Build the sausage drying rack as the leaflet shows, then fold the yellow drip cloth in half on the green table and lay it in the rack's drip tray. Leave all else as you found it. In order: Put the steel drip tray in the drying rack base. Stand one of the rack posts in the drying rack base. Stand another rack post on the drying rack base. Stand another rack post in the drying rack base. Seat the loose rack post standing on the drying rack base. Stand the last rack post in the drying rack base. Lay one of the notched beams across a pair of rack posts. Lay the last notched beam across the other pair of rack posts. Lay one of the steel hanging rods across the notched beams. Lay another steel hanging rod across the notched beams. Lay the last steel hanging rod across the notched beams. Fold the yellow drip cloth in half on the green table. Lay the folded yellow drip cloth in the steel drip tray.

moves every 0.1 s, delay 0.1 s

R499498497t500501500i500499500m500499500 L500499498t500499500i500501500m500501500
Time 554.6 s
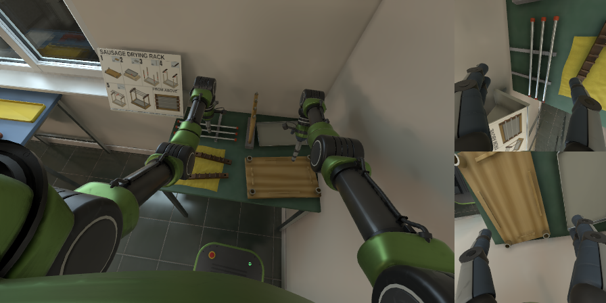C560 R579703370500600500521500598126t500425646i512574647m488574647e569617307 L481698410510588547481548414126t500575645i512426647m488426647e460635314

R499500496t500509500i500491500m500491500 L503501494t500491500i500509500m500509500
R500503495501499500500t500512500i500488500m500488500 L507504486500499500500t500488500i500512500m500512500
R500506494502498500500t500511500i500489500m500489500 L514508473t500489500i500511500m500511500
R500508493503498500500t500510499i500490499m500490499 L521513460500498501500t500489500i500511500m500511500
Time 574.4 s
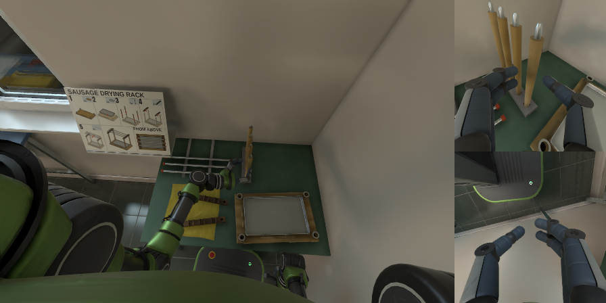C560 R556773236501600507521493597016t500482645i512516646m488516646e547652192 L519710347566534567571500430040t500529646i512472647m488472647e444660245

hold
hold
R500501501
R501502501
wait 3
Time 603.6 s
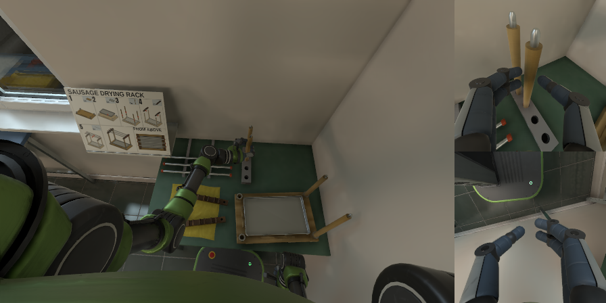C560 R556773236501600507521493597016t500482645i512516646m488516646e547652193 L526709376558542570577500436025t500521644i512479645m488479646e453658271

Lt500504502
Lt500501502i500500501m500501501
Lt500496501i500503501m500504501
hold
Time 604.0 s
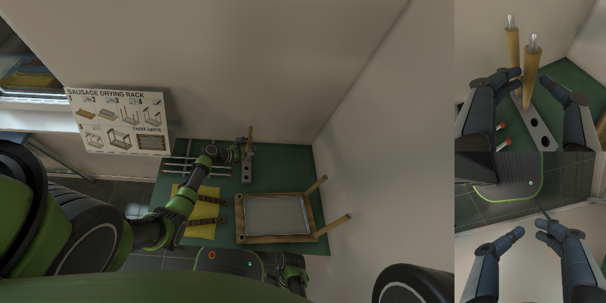C560 R556773236501600507521493597016t500482645i512516646m488516646e547652193 L527709377558542570577500436026t500522645i512479646m488479646e454658272

Lt500495500i500504500m500504500
Lt500494500i500505500m500505500
Lt500494500i500505500m500506500
Lt500499500i500501500m500501500
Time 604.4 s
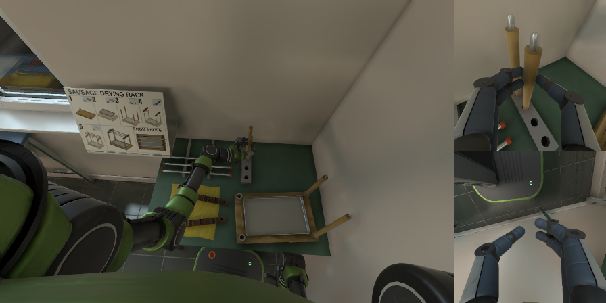C560 R556773236501600507521493597016t500482645i512516646m488516646e547652193 L527709377558542570577500436017t500516646i512483647m488483647e454658272

Lt500490495i500507497m500508497
Lt500480490i500515494m500515493
Lt500474485i500520491m500521490
L500498499t500476487
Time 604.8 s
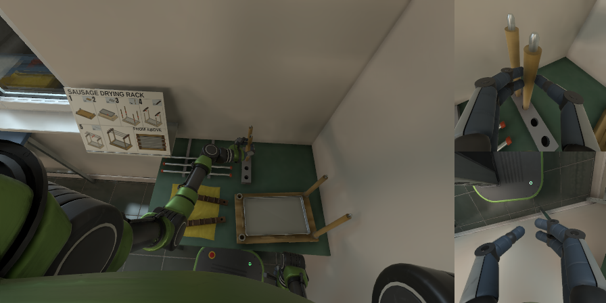C560 R556773236501600507521493597016t500482645i512516646m488516646e547652193 L527709377558542570577500436014t500514645i512483647m488484647e454658272

L500489499i500521491m500521491
L500478498
L499466490500501500500
L498462478500503500500
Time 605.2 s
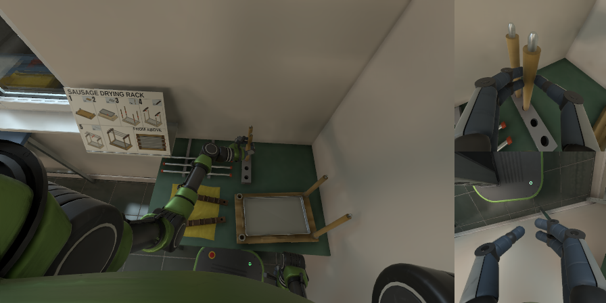C560 R556773236501600507521493597016t500482645i512516646m488516646e547652193 L527706377558542570577500436013t500513644i512483647m488484647e453658271

L497469459500507501500
L495481442501509501500
L494491431501511500500
L494495427501512500500
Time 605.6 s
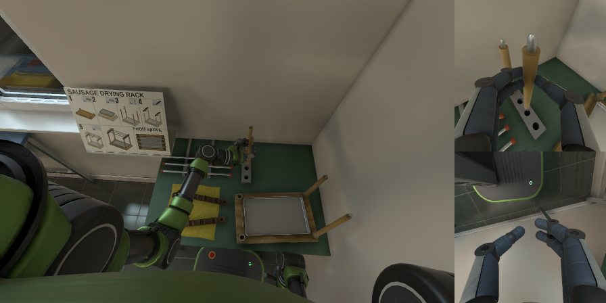C560 R556773236501600507521493597016t500482645i512516646m488516646e547652193 L526697364562543566572501431013t500513644i512483647m488484647e450660261

L494496427501512500500
L494496427501513501500
L493496427500513501500
L493496427500513501500
